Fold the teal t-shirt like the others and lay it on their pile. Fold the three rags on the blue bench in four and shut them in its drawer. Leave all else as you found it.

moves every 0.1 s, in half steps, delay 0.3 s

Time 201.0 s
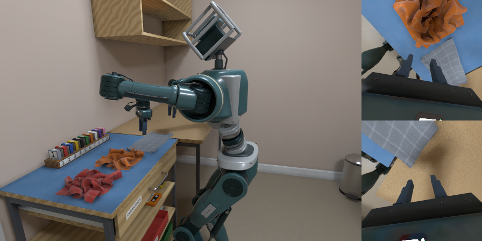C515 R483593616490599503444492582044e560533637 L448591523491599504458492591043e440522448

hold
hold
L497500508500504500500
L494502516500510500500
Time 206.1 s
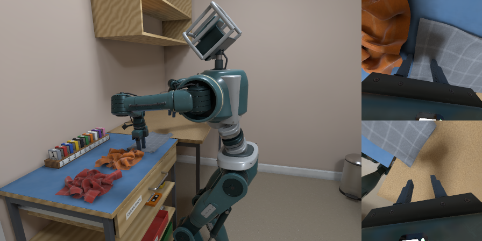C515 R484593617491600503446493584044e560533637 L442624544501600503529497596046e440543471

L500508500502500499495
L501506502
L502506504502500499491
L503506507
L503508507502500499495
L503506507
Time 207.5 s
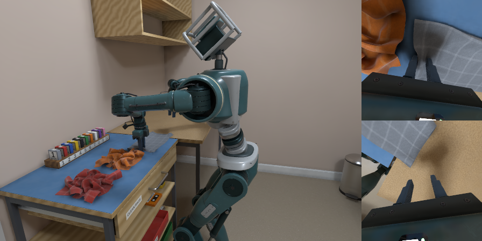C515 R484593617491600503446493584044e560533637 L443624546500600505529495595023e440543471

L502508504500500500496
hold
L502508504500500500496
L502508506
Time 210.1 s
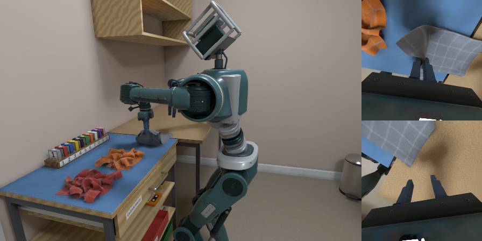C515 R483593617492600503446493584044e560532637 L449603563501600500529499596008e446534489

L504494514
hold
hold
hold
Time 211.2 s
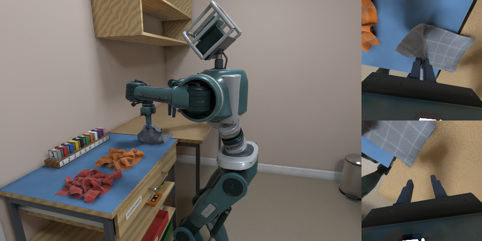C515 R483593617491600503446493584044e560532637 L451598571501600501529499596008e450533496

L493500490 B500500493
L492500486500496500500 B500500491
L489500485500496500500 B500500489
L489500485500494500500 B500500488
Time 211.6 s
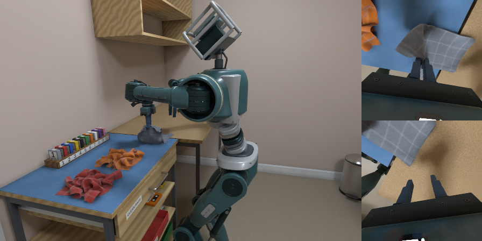C515 R484593617492600503447493584044e561532637 L451598571501600500529499596008e449533495

L487500482500494500500e491492485 B500500486
L485500478500494500500 B500500485
L484498477500494500500 B500500483
L485498474500492500500 B500500482
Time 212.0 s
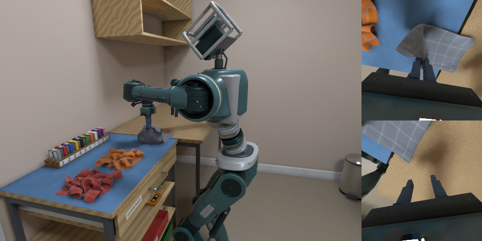C515 R488593619492600503449493586044e565532636 L451598571501600501529499596008e447533495

L483500473500492500500 B500500481
L482500471498492501500 B500500480
L479500470497492499500 B500500479
L478500469500492500500 B500500478
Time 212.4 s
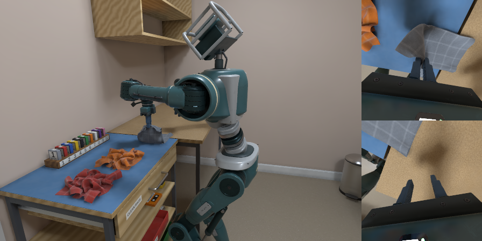C515 R495593622492600504454493589044e571533636 L451598571501600501529499596008e444532496

L481500467500492500500 B500500477
L479500466500490500500e484492467 B500500476
L478500466500490500500e485492469 B500500475
L478500467500490500500e484496465 B500500475
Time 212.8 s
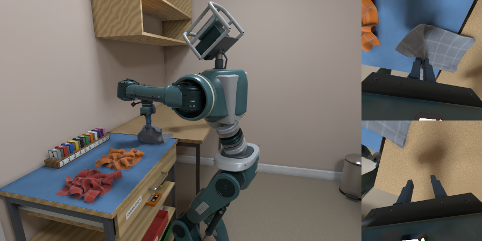C515 R502593626492600504460493591044e580533634 L451598571500600500529500596008e441532496

L479500466500490500500e484496463 B500500475
L477500465499490498500e485494466 B500500475
L476500465499490498500 B500500475
L476500466500490500500 B500500475
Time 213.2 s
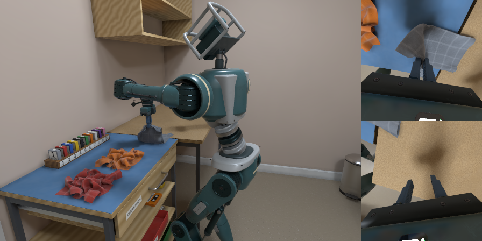C515 R511593629492600505466493594044e589532631 L451598571500600500529500596008e437530497

L477500465500490500500 B500500475
L479500466500490500500 B500500476
L479500467500490500500 B500500477
L479500468500492500500 B500500477
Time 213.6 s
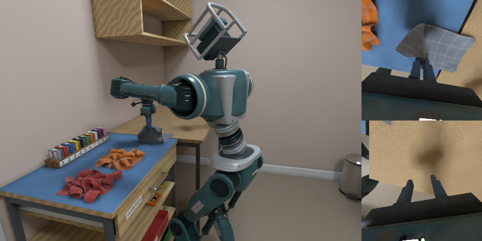C515 R521593631493600505473493596044e599533628 L451598571501600500529499596008e433530498

L480500470500492500500 B500500477
L482500470499492501500 B500500478
L483500472499492501500 B500500480
L481500473500492500500 B500500481
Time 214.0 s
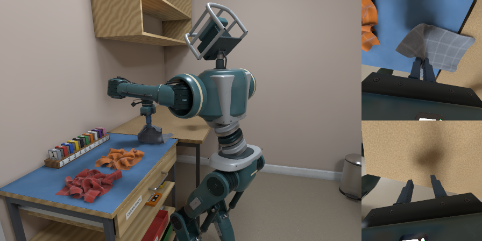C515 R530593633493600506480493598044e607533624 L451598571501600501530499596008e429530499

L482500475500492500500 B500500482
L485500478500494500500 B500500484
L488500481500494500500e493490478 B500500485
L487500481 B500500486
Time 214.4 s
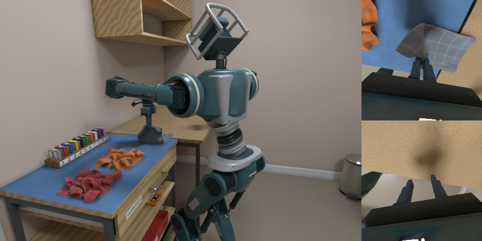C515 R538593634493600506486493599044e615533621 L451598571500600500529500596008e427529500

L489500482498496499500 B500500488
L490500487498496499500 B500500490
L493500489500496500500 B500500491
L495500491 B500500493
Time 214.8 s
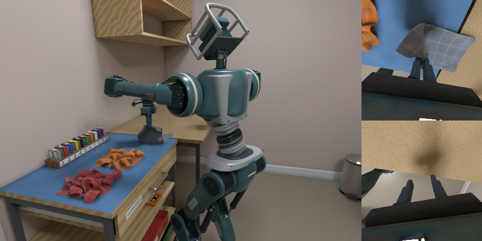C515 R544593634494600506490493599044e620533618 L451598571500600500530500595008e425528501

L495500493500498500500 B500500495
L495500496 B500500497
hold
hold
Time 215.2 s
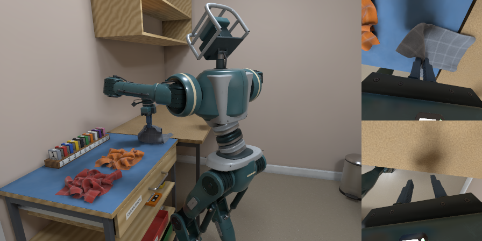C515 R546593634494600507493493599044e623533616 L452598571501600500530500595008e424528502

hold
L503500510499500502500
L507502521496500502500
L511504531493500502500
L513506538493502502500
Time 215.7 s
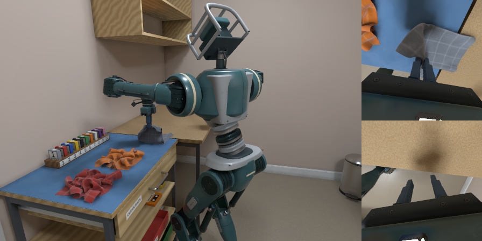C515 R547593634494600507493493600044e624533615 L451598571501600500530500595008e424528502

L517508546492502504500
L518512549489502504500
L518516549489502504500
L514518547489500504500
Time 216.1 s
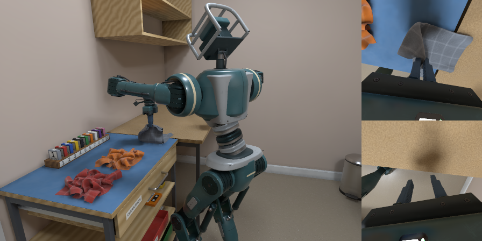C515 R547593634494600507493493600044e624533615 L453599576499600497530503595008e427529510

L514520544489500504500
L515524542489500504500
L515530539489502504500
L513536538489500504500
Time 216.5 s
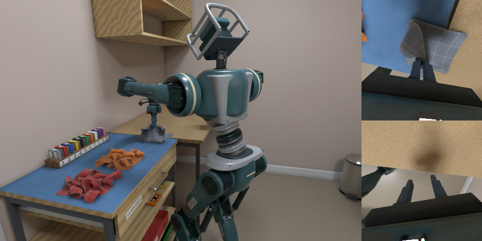C515 R547593634494600507493493600044e624533615 L457602587496599488531513594008e435532524

L513538533492500504500
L511536529492500504500
L508528522493500502500
L506522515496500502500
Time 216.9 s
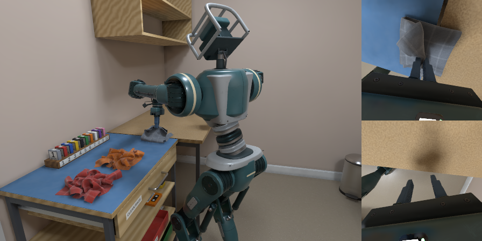C515 R547593634494600507493493600044e624533615 L460608596493598479531522593008e446537535

L501512508499500502500
L500504503
hold
L500500500
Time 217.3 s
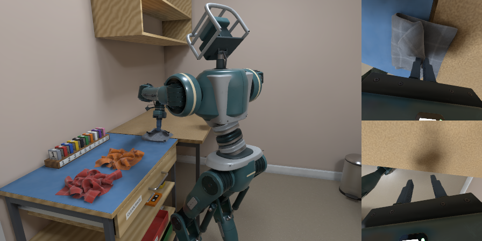C515 R547593635494600507493493600044e624533615 L462614600492596474530527591008e456543542

hold
hold
hold
L501506506
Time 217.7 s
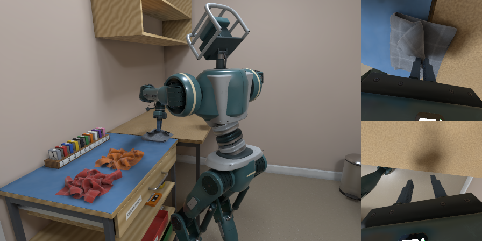C515 R547593634494600507493493600044e624533615 L463615601491596474530527591008e456543542

L503512510
L504518511
L504518511
L501516511
L504514511
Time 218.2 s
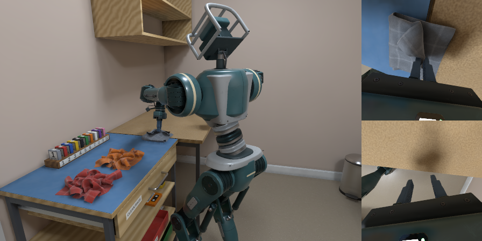C515 R547593634494600507493493600044e624533615 L463616602491596474530527592008e458544543

L502510507
hold
hold
hold
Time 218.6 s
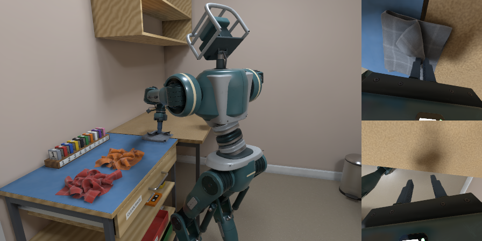C515 R547593634494600507493493600044e624533615 L463619604491596474530527591008e462547545

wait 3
L502500501500500500508
L500500503
L502500504500500500515
L502498507504500498500
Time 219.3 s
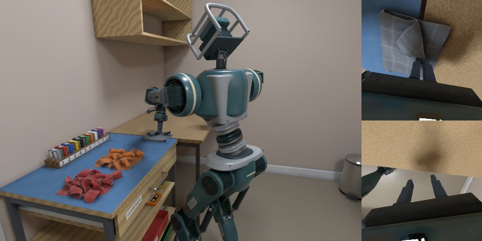C515 R547593634494600507493493600044e624533615 L463620604491596474530527591008e463547546

L505498516511500496504e489490494
L508498529521500493500e481486492
L511496539526500492500
L512494540526500492500
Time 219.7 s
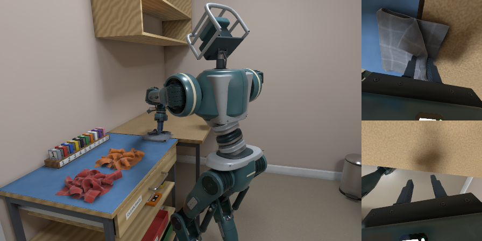C515 R547593634494600507493493600044e624533615 L464620606492597476530525592029e464547546

L510488536522500492500
L508482526516500495500
L505476514511500496505
L503472502
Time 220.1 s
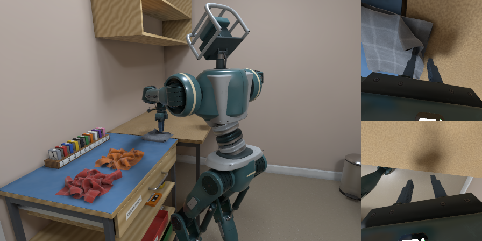C515 R547593634494600507493493600044e624533615 L466619613497600493531507595029e460545544

L504468495500500500507
L505466491
L503464487
L502464484
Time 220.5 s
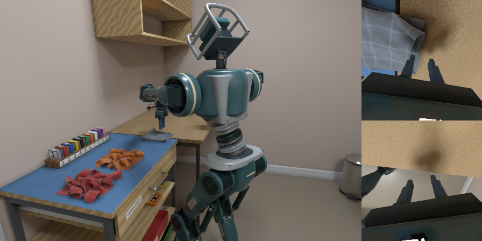C515 R547593634494600507493493600044e624533615 L467614616500600500531500595037e457543543

L501468483500500500503
L502476484e480478487
L500484487e487482490
hold
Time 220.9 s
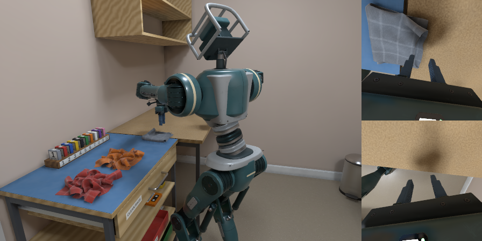C515 R547593634494600507493493600044e624533615 L468606613500600500531500595040e453538540

hold
hold
hold
L495500491503500500496
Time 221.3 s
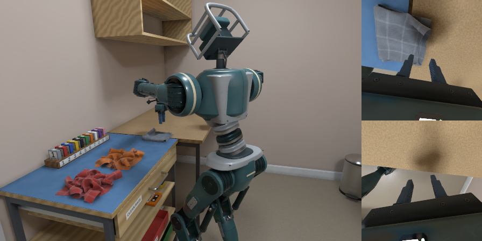C515 R547593634494600507493493600044e624532615 L468603611500600500531500595040e450535538

L489500479503500500489
L480502467504500501500
L475504460507500501489
L472510458507500501500
L471514459507500501490e460492457
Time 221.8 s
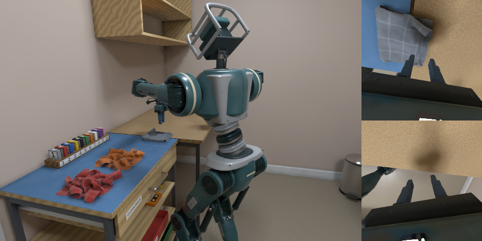C515 R547593634494600507493493600044e624532615 L467603609500600501531499595031e447535536

L472516468509500502500e465498457
L472518478509500502496e473504466
L474528488507500501500
L474538495507500501500
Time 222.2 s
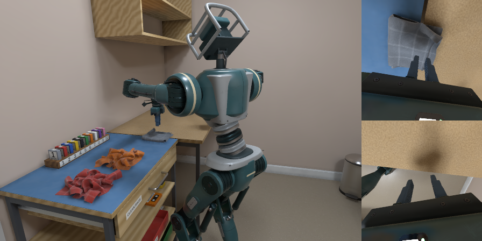C515 R547593634494600507493493600044e624533615 L461605601499600506532494595012e438533527

L473546499507500501500
L470548502507500501495
L477540507506500502500
L483528515506500502500
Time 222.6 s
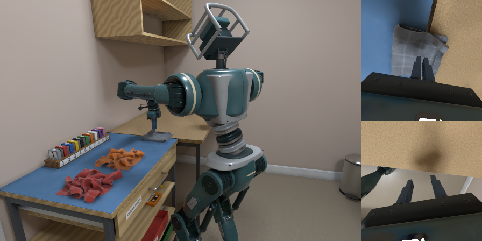C515 R547593634494600507493493600044e624532615 L455611598498599512532489594005e433536521

L494516534
L501510551
L506506561
L505506559
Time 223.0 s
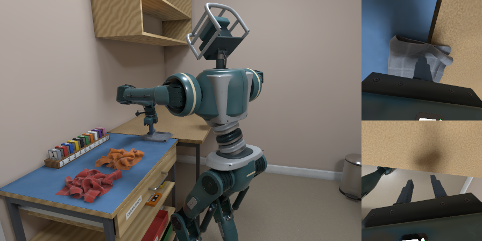C515 R547593634494600507493493600044e624532615 L450619599497599517532485594000e433541520

L504504556
L502500550
L505486529
L509470507e503478510
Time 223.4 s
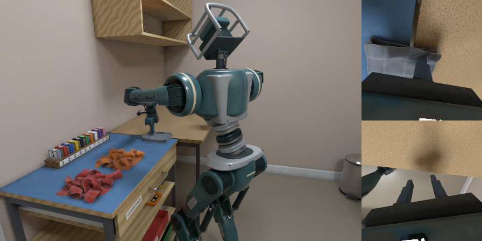C515 R547593634494600507493493600044e624532615 L451621610497599517532485594000e441545529

L515456497500498500500
L516454492498496499510
L516456489496490499508
L514462485494484498510
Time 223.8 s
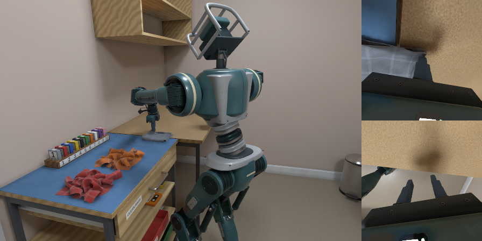C515 R547593635494600507493493600044e624532615 L452618617497599517532485594000e446544535

L513466480494480498500
L510466475495480496505
L508466471495482496500
L505468464492482497504
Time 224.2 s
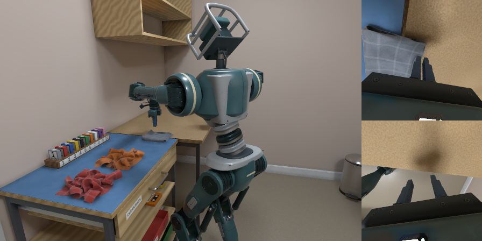C515 R547593634494600507493493600044e624532615 L455609615497599515525487596008e444539534

L503472460492482497500e482470478
L502474456494480498504e478470473
L501476450494480498500
L500476444492482497504
